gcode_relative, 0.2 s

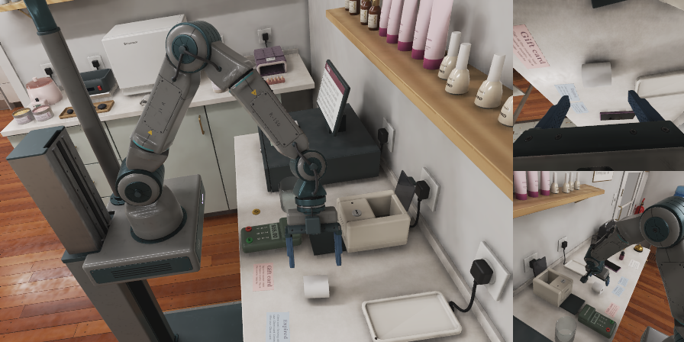R 469 -235 102, -6 -48 -88, 99 -11 -1, 95. Camera 382 -776 767, -2 81 -58, 99 -7 -13

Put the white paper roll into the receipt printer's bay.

G91 G1 X0.0 Y0.0 Z0.0 A-0.3 B0.0 C-0.1 S95.0
